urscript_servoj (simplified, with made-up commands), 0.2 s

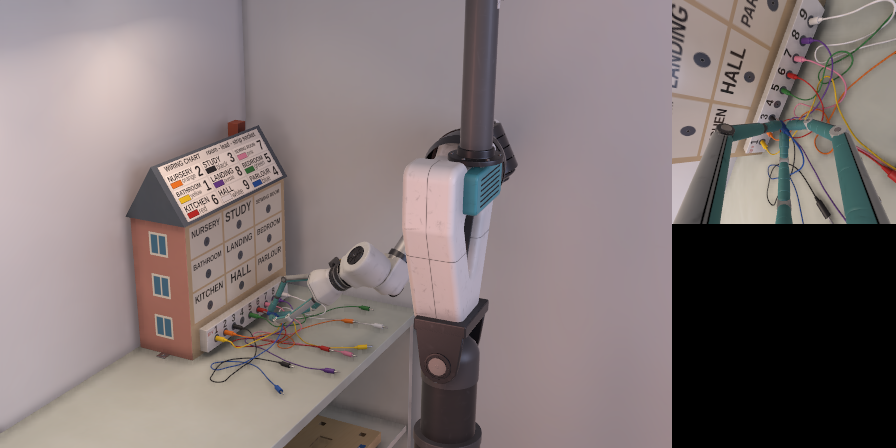R joints 64 72 -123 113 -30 -48 -49, 546 -349 77, 82 -3 -57, -56 15 -81, 8, tips 0 -10 199, 9 6 199, -9 5 199. Torso joints 523. Base. Camera -472 1439 1011, 41 -85 -33, -90 -43 -1
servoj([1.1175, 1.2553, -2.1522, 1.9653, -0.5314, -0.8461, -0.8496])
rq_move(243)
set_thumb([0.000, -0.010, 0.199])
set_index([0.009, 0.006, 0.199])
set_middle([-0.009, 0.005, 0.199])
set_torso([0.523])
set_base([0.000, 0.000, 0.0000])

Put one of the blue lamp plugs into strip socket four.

servoj([1.0793, 1.1723, -2.1449, 1.7904, -0.6300, -0.8029, -0.8371])
rq_move(255)
set_thumb([0.000, -0.008, 0.197])
set_index([-0.005, 0.002, 0.194])
set_middle([0.006, 0.002, 0.193])
set_base([0.000, 0.000, -0.0002])
